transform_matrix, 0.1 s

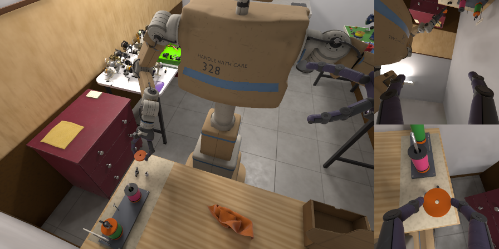R 316 -319 115, 54 -10 -84, -18 -98 0, 50, tips 0 -33 146, 0 34 146. L 303 208 622, 1 -98 -21, 98 6 -21, 126, tips 0 75 146, 0 -74 147. Base. Camera 699 65 886, -62 -23 -75, -33 94 -2
right matrix: 0.826 -0.175 0.536 0.316 -0.147 -0.985 -0.095 -0.319 0.544 0.000 -0.839 0.115; gripper: 0.050; thumb: 0.000 -0.033 0.146; index: 0.000 0.034 0.146
left matrix: -0.222 0.975 0.013 0.303 0.203 0.059 -0.977 0.208 -0.954 -0.214 -0.211 0.622; gripper: 0.126; thumb: 0.000 0.075 0.146; index: 0.000 -0.074 0.147
base: 0.000 0.000 0.000

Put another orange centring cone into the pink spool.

right matrix: 0.826 -0.175 0.536 0.366 -0.147 -0.985 -0.094 -0.306 0.544 -0.001 -0.839 0.140; gripper: 0.036; thumb: 0.000 -0.005 0.136; index: 0.000 -0.007 0.130
left matrix: -0.220 0.975 0.013 0.303 0.204 0.059 -0.977 0.208 -0.954 -0.212 -0.212 0.622
